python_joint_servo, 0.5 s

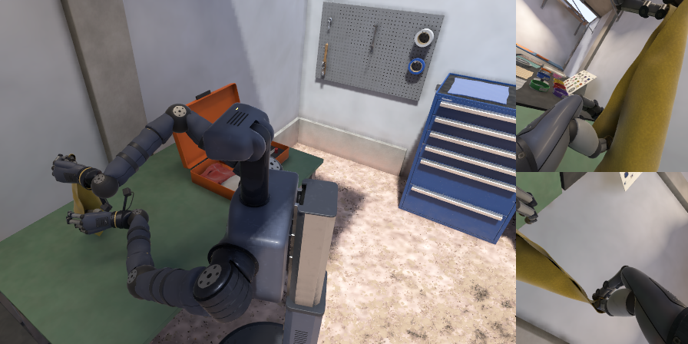R joints 119 11 -118 91 27 -88 19, 684 -104 1195, 56 -83 3, 83 56 0, 0, tips 14 40 126, 25 49 125, 7 51 126, -10 43 56, -22 42 51. L joints 57 -13 -73 51 -43 -79 161, 724 -95 966, 94 -27 -19, -33 -88 -34, 30, tips 15 -25 124, 24 -69 125, 7 -69 125, -10 -40 66, -21 -39 60. Torso joints 652. Base. Camera -98 662 1803, 17 -80 -58, -98 -21 1
right.servo_j([2.068, 0.186, -2.056, 1.591, 0.473, -1.531, 0.329])
right.gripper.move(0.000)
right.move_thumb(0.014, 0.040, 0.126)
right.move_index(0.025, 0.049, 0.125)
right.move_middle(0.007, 0.051, 0.126)
right.move_ring(-0.010, 0.043, 0.056)
right.move_little(-0.022, 0.042, 0.051)
left.servo_j([0.996, -0.225, -1.280, 0.895, -0.753, -1.375, 2.808])
left.gripper.move(0.030)
left.move_thumb(0.015, -0.025, 0.124)
left.move_index(0.024, -0.069, 0.125)
left.move_middle(0.007, -0.069, 0.125)
left.move_ring(-0.010, -0.040, 0.066)
left.move_little(-0.021, -0.039, 0.060)
torso.move(0.652)
base.move(0.000, 0.000, 0.000)

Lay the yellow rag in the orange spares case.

right.move_thumb(0.016, 0.055, 0.121)
right.move_index(0.022, 0.042, 0.123)
right.move_middle(0.006, 0.044, 0.123)
right.move_ring(-0.010, 0.042, 0.056)
right.move_little(-0.021, 0.041, 0.051)
left.servo_j([1.007, -0.197, -1.351, 0.952, -0.697, -1.431, 2.822])
left.gripper.move(0.016)
left.move_thumb(0.015, -0.032, 0.124)
left.move_index(0.024, -0.062, 0.125)
left.move_middle(0.006, -0.060, 0.125)
left.move_ring(-0.010, -0.041, 0.066)
